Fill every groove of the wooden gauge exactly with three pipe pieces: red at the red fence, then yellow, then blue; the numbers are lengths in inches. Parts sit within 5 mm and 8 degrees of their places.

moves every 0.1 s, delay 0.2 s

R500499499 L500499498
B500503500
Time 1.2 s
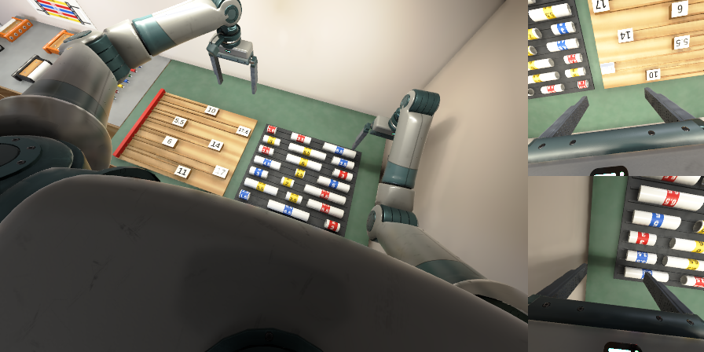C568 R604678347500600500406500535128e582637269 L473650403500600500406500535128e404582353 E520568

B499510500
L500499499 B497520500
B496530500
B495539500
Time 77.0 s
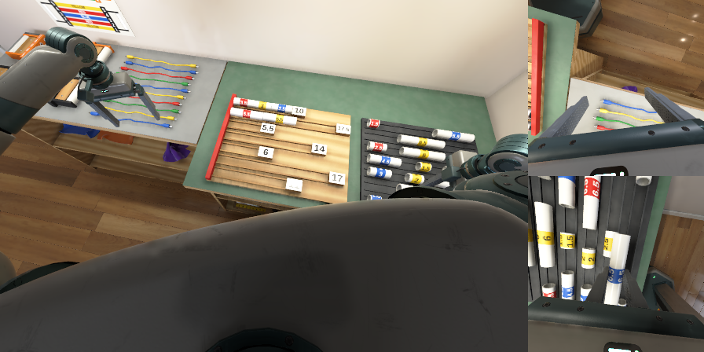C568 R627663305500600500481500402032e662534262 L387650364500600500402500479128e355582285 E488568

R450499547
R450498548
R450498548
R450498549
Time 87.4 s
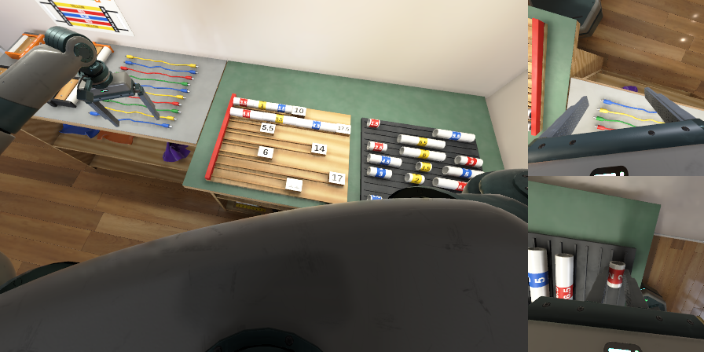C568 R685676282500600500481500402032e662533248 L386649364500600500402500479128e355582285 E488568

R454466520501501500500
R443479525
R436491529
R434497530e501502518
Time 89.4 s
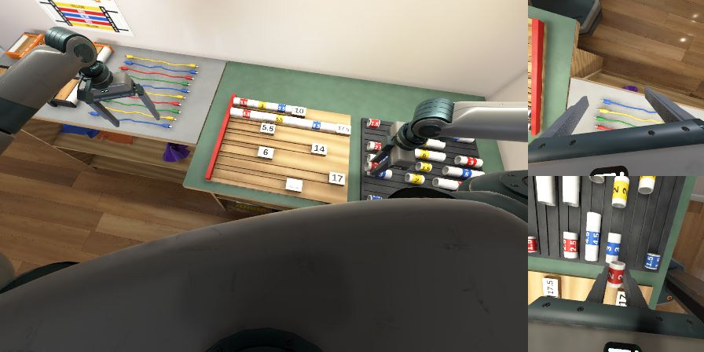C568 R589663326500600500480500402032e654561292 L387650364500600500402500479128e355582284 E488568

R434498529
R434499528
R434499529
R434499529
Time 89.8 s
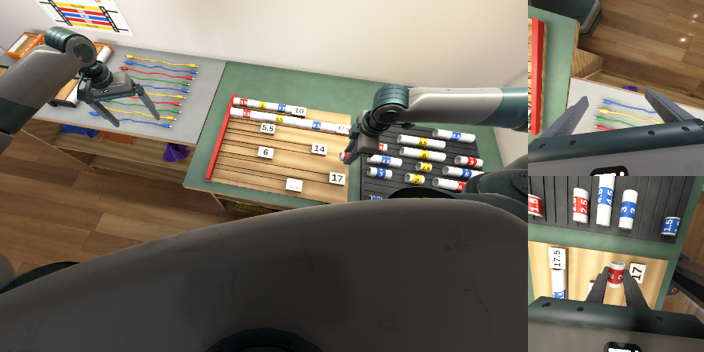C568 R567663336500600500480500402032e641574311 L387650363500600500402500479128e355582284 E488568

R434498529
R434499528e442520546
R434499529e440517543
R435499529e438514540
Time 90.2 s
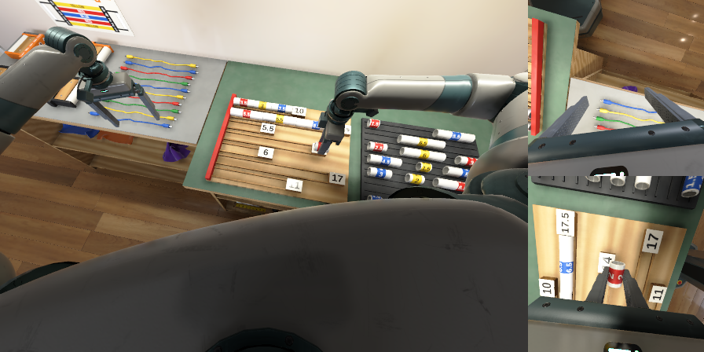C568 R545663346500600499480499402032e624583327 L387650363500600500402500479128e355582284 E488568

R435499529e437512536
R435499529
R435499529
R435499529
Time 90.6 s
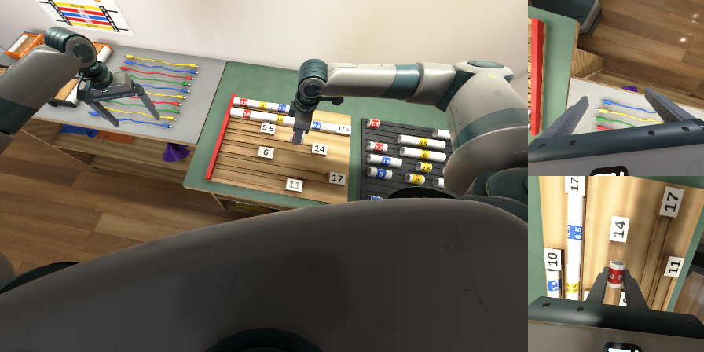C568 R524663356501600499481499402032e603587339 L387650363500600500402500479128e356582284 E488568

R435498529
R435498529
R435499529
R435500529
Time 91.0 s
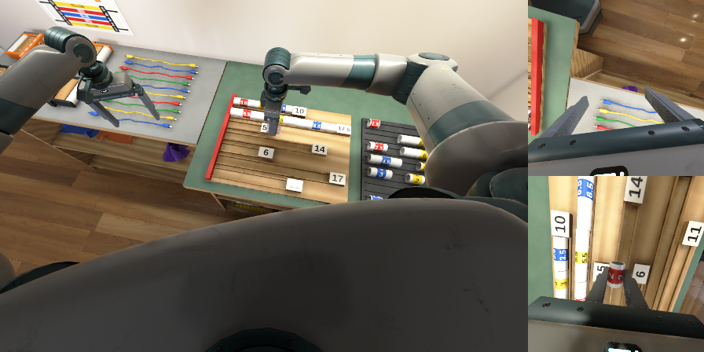C568 R502663366501600499481499402032e581589347 L387650363500600500402500479128e356582284 E488568

R436502529
R439506527
R450509522502500501500
R463509517
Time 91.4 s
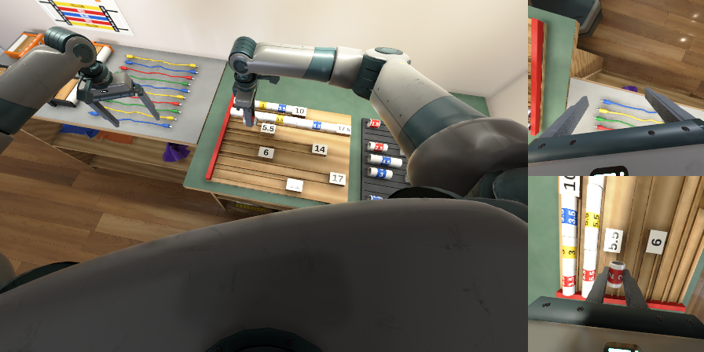C568 R480664376501600499481499402032e558589350 L387650363500600500402500479128e356582284 E488568

R480506510
R492503505
hold
hold
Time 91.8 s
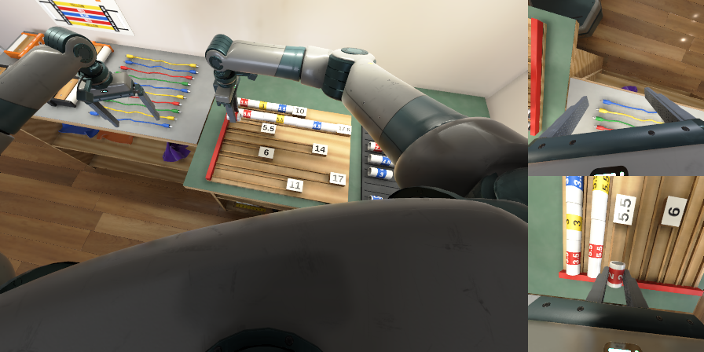C568 R468667381500600500481500402032e547589350 L387650363500600500402500479128e356582284 E488568

hold
hold
hold
hold
R503499500
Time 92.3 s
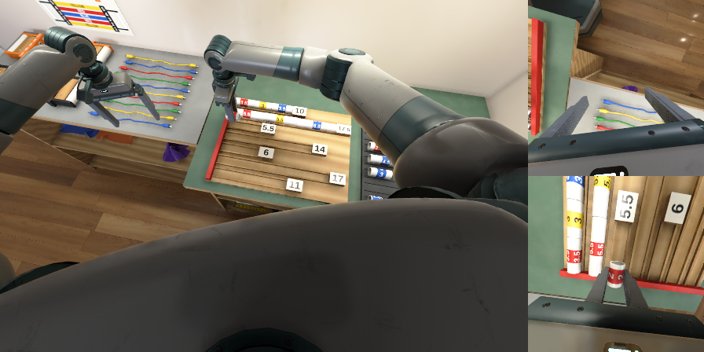C568 R468667382500600500481500402032e547589349 L387650363500600500402500479128e356582284 E488568

hold
hold
hold
R501506497
R501514496e494504498
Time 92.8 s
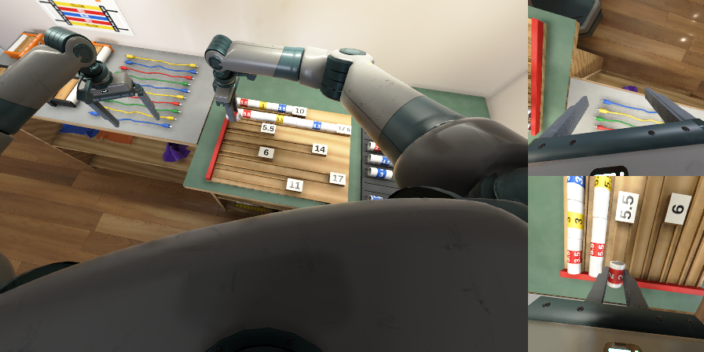C568 R468667382500600500481500402032e547589350 L387650363500600500402500479128e356582284 E488568

R501520496
R500521498500500500500
R500519499
R499516500
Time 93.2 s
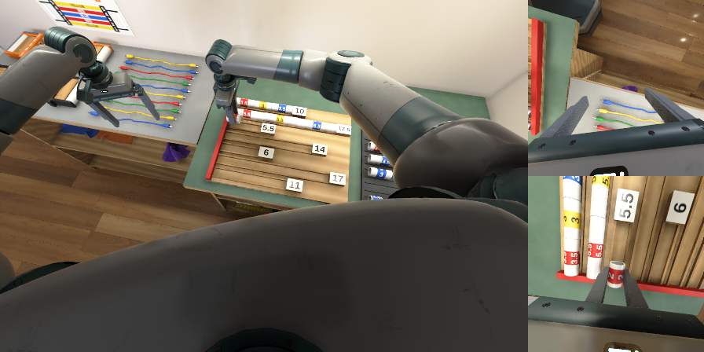C568 R468672381500600500481500402032e546591349 L387650363500600500402500479128e356582284 E488568

R499510500
R500506499500500500510
hold
hold
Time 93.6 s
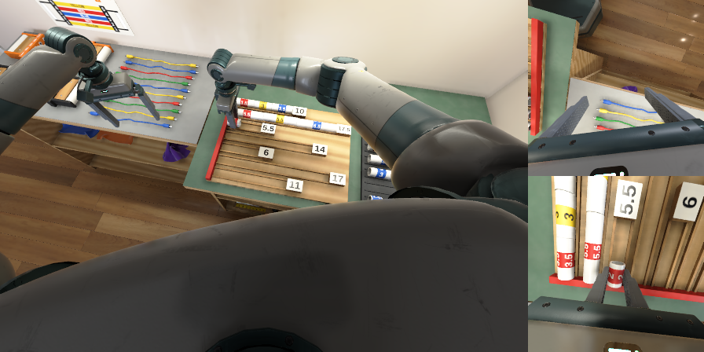C568 R468677381500600500481500402035e544593347 L387650363500600500402500479128e356582284 E488568

hold
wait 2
R501487499
R504474498
R516461494
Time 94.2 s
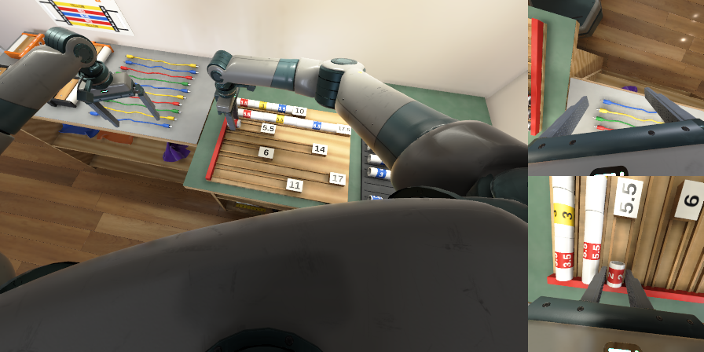C568 R468678381501600500481500402042e544593347 L387650363500600500402500479128e356582284 E488568

R532458488
R550468482500499500500
R562480478
R568491475499498500500e570497496
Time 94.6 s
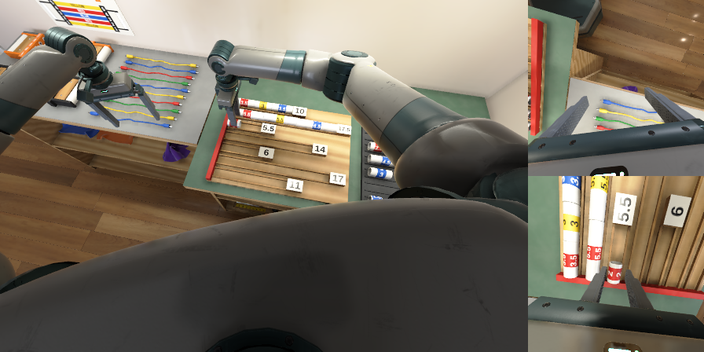C568 R474666379500600501481501402042e556589350 L387650363500600500402500479128e356582284 E488568

R570496474e570497491
R570499473e569497487
R570500473e568497483
R570501473
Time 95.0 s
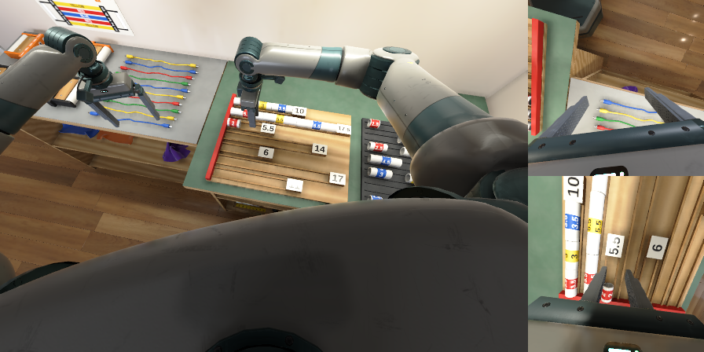C568 R495662372500600501482501402042e580588348 L387650363500600500402500479128e356582284 E488568

R570500474
R570500473
R570500473
R570500474
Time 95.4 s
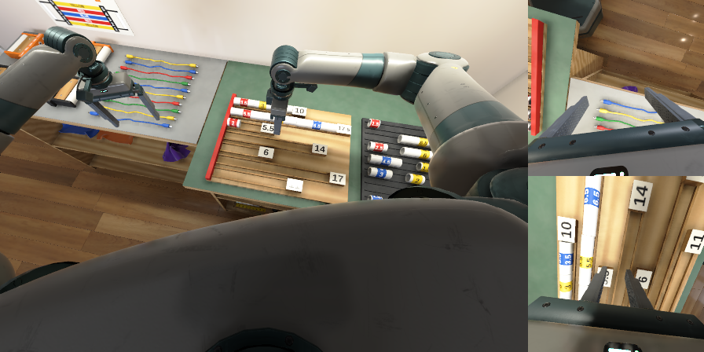C568 R517662363500600501483501402042e602586340 L387650363500600500402500479128e356582284 E488568

R570500474
R569499474
R569499474
R568499474
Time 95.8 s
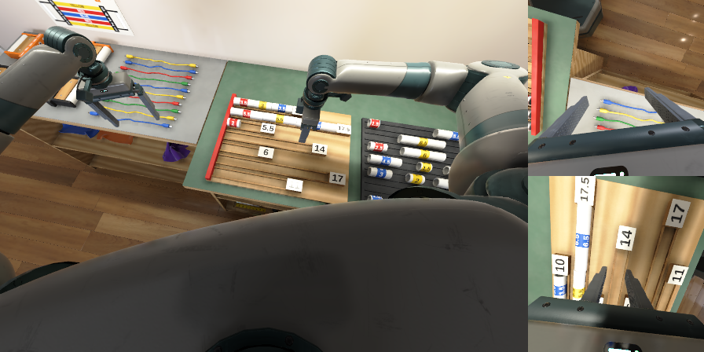C568 R540663355500600500483500402042e623582328 L387649363500600500402500479128e355582284 E488568

R568499474e550472454
R568499474e547469452
R568499474
R568499473
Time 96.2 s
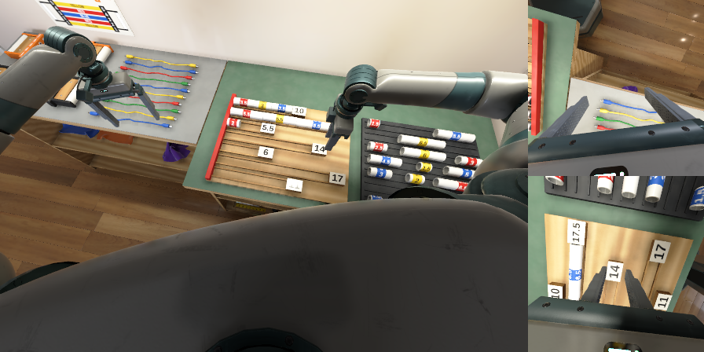C568 R563663347500600500483500402042e641573312 L387650363500600500402500479128e355582284 E488568

R568499474
R568499474
R568499474
R569499474
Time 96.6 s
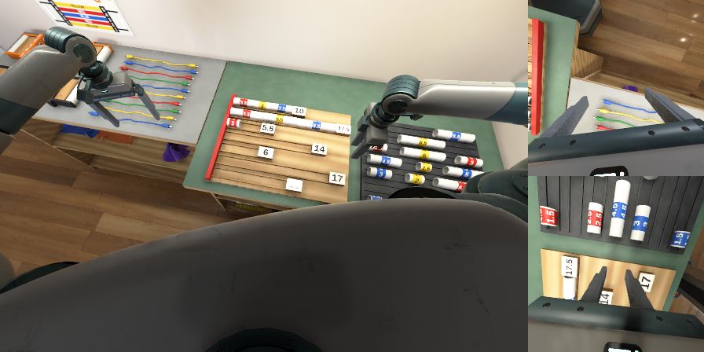C568 R585663339500600500483500402042e653562294 L387650363500600500402500479128e355582284 E488568

R569499474
R569499474
R568499474
R567502475
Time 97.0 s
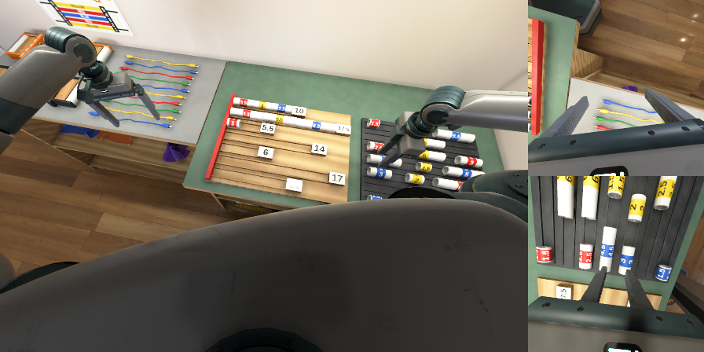C568 R608663331500600500483500402042e660549278 L387650364500600500402500479128e355582284 E488568

R564506476e505476469
R553509480
R539509485
R522507490
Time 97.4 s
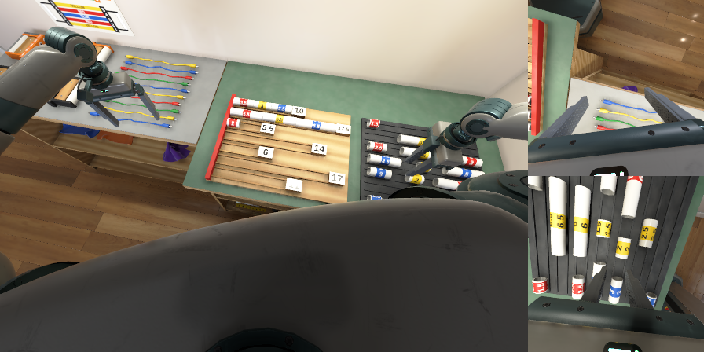C568 R630664323500600500483500402042e662540267 L387650364500600500402500479128e355582284 E488568

R511503495
hold
hold
hold
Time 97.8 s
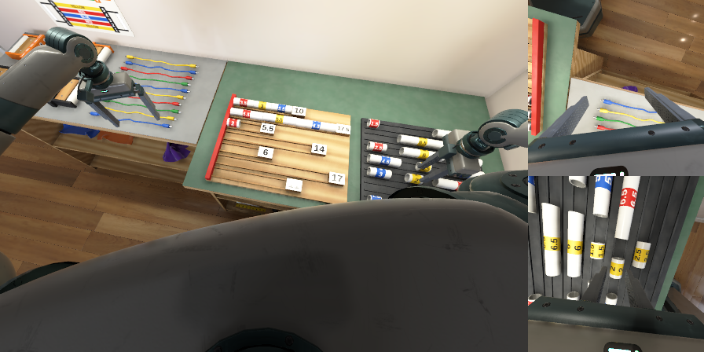C568 R638667320500600500483500402042e662539265 L387650364500600500402500479128e355582284 E488568

hold
hold
R498499499
R497499498
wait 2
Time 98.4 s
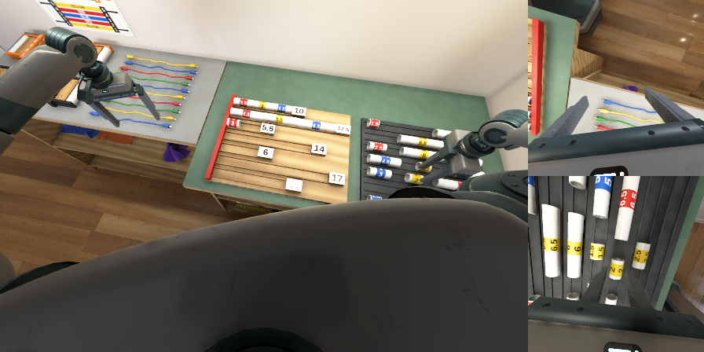C568 R638667320500600500483500402042e662539265 L387650364500600500402500479128e355582284 E488568

hold
R498508499500501500500
R498517498500502500500
R498525498
R499525498
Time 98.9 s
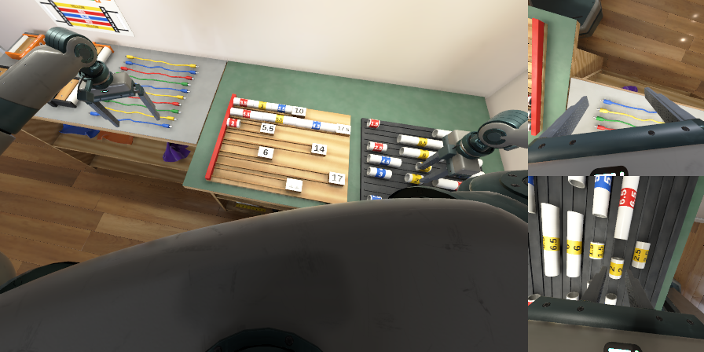C568 R637668320500600500482500402042e662540267 L387650364500600500402500479128e355582285 E488568

R499521499
R500515499
hold
hold
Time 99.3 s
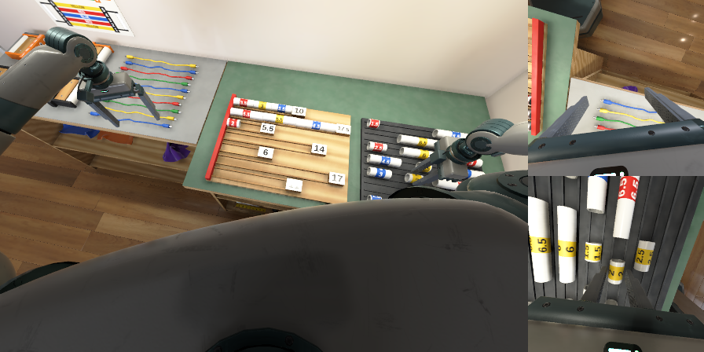C568 R637676319500600499481499402042e661544271 L387650364500600500402500479128e355582284 E488568

hold
R500499499501500500480
hold
hold
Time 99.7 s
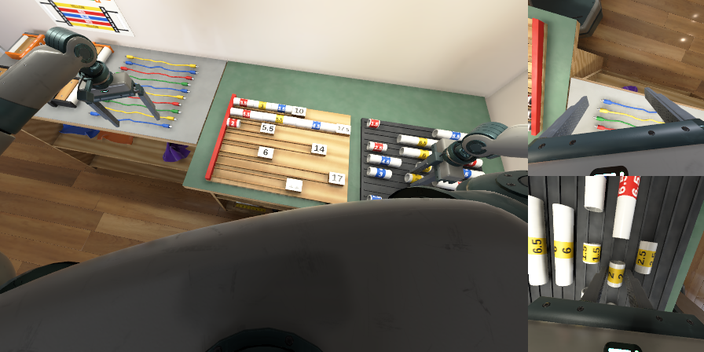C568 R637678320500600500481500402042e661545271 L387650364500600500402500479128e355582284 E488568

R499499499500500500500
hold
hold
R499487499
R497474500
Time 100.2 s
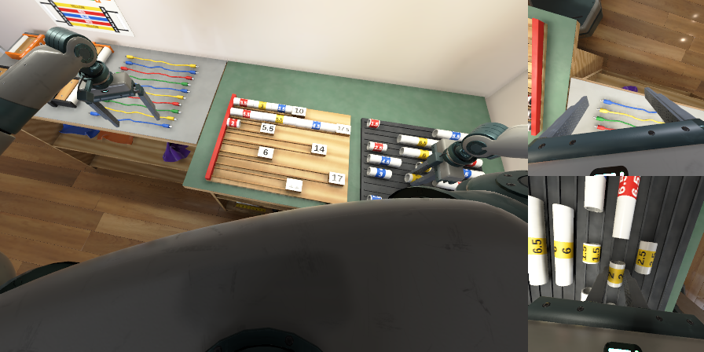C568 R637678319500600500481500402032e661544271 L387650364500600500402500479128e355582284 E488568

R485461505
R469458510
R452466516
R441479521
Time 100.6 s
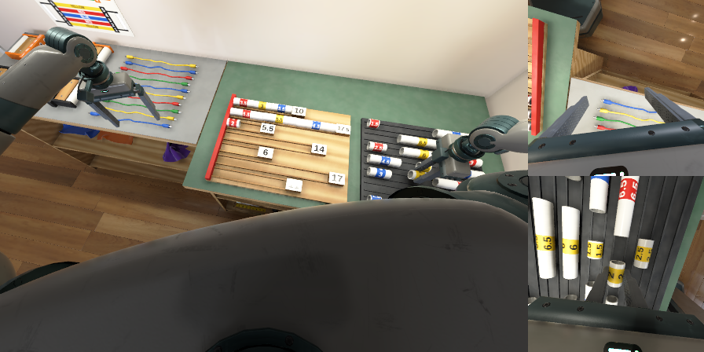C568 R633668321500600500481500402032e662540268 L387650364500600500402500479128e355582285 E488568

R434491524
R433497525
R432498525
R432498525
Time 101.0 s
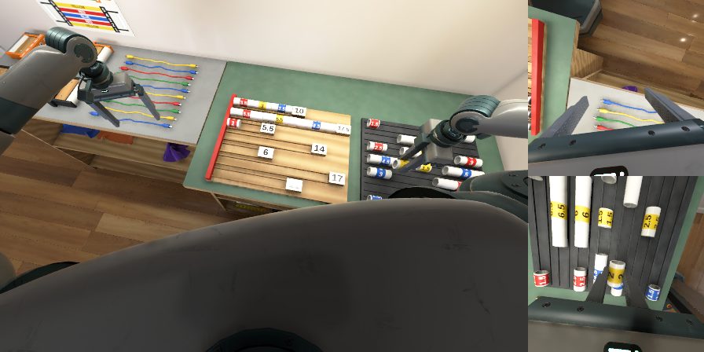C568 R613663329500600500481500402032e660548276 L387650364500600500402500479128e355582284 E488568

R431498525
R431499524e474538555
R431499524e469538556
R432499525e465534557
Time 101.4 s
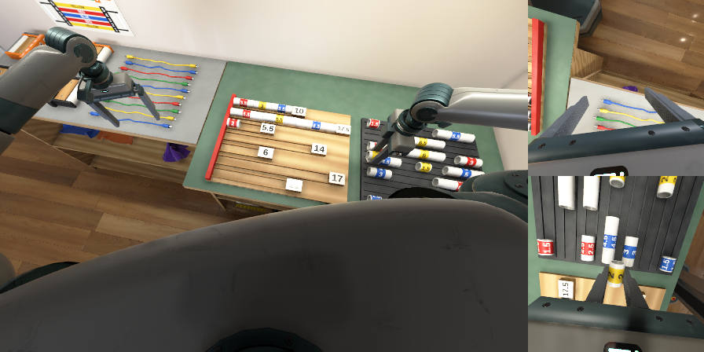C568 R591663337500600500481500402032e654561292 L387650364500600500402500479128e355582284 E488568

R432499525e460535556
R432499525
R432499524
R432499524
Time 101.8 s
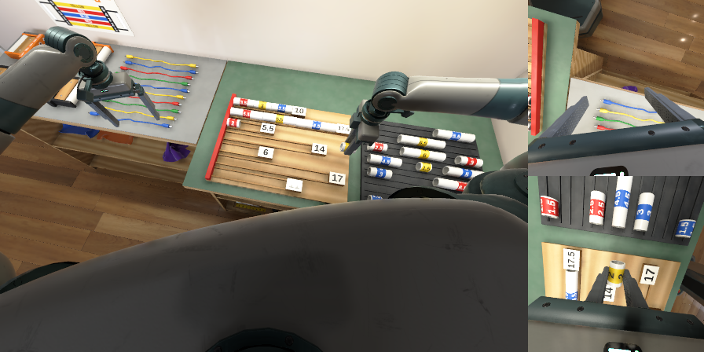C568 R568663346500600500481500402032e642572311 L387649363500600500402500479128e355582284 E488568

R432499524
R432499524
R432499525
R432498525e438514541
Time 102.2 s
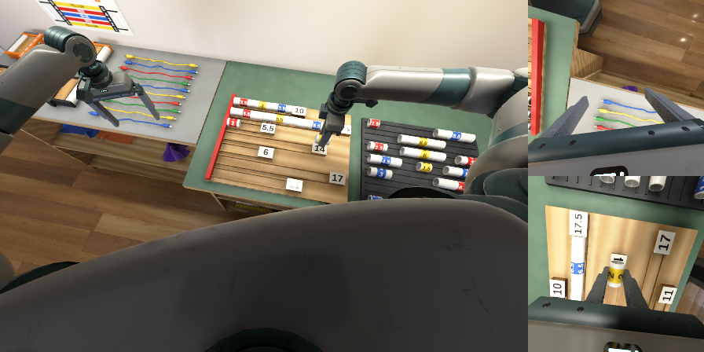C568 R546663354500600499481499402032e625581326 L387649363500600500402500479128e355582284 E488568

R432498525
R432498524
R432499524
R433499524
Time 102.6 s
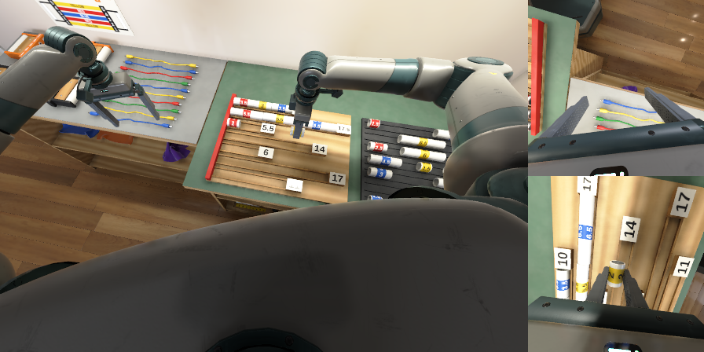C568 R524663362500600499481499402032e605585339 L387650363500600500402500479128e356582284 E488568

R433499525
R433500525
R434503524
R437506523
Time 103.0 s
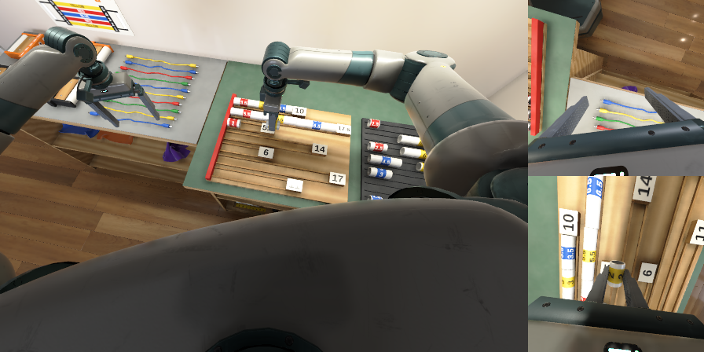C568 R501663371500600499481499402032e582588347 L387650363500600500402500479128e356582284 E488568

R448508519
R462509514
R479507508
hold
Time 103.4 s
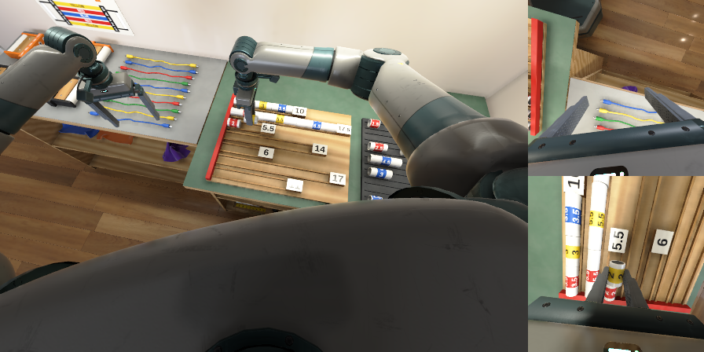C568 R483666378501600499481499402032e563589350 L387650363500600500402500479128e356582284 E488568

hold
hold
hold
hold
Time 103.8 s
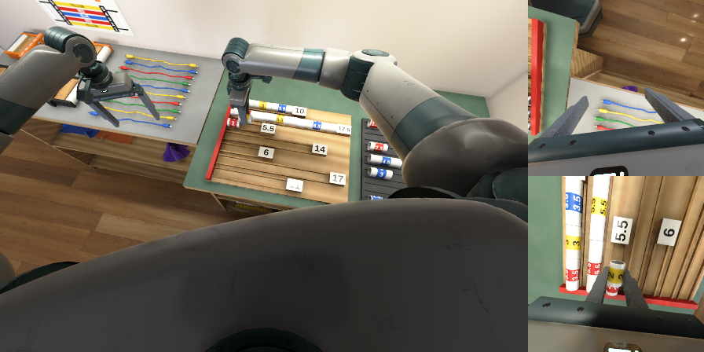C568 R480667379500600500481500402032e560590350 L387650363500600500402500479128e356582284 E488568

hold
hold
R503499500
hold
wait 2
